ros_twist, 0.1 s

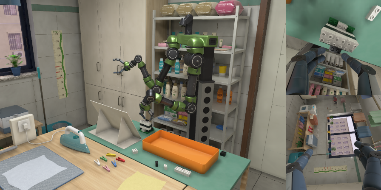R 608 -355 464, 97 -25 0, 0 0 100, 106, tips 0 -63 146, 12 61 147, -12 61 147. L 419 133 109, -25 -19 -95, 77 -63 -8, 40, tips 0 29 145, 12 -28 146, -12 -28 147. Base. Camera 895 1832 840, -24 -93 -29, -97 25 0

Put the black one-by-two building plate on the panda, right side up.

right_twist: {linear: {x: 0.000, y: 0.000, z: 0.000}, angular: {x: 0.00, y: 0.00, z: 0.00}}
right_gripper: {position: 0.106}
right_thumb: {thumb_x: 0.000, thumb_y: 0.000, thumb_z: 0.000}
right_index: {index_x: 0.000, index_y: 0.000, index_z: 0.000}
right_middle: {middle_x: 0.000, middle_y: 0.000, middle_z: 0.000}
left_twist: {linear: {x: -0.001, y: 0.007, z: -0.012}, angular: {x: 0.00, y: 0.00, z: 0.00}}
left_gripper: {position: 0.041}
left_thumb: {thumb_x: 0.000, thumb_y: 0.000, thumb_z: 0.000}
left_index: {index_x: 0.000, index_y: 0.000, index_z: 0.000}
left_middle: {middle_x: 0.000, middle_y: 0.000, middle_z: 0.000}
cmd_vel: {linear: {x: 0.000, y: 0.000}, angular: {z: 0.00}}
